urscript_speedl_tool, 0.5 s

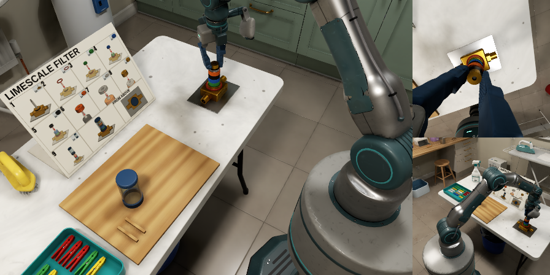R 38 736 969, 5 100 2, 93 -5 35, 27. Base. Camera 876, 0 76 65, 100 0 0

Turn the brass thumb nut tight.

speedl(in_tool([-0.022, -0.013, 0.000, 0.01, -0.11, 2.06]), a=5)
rq_move(207)
set_base([0.000, 0.000, 0.000])
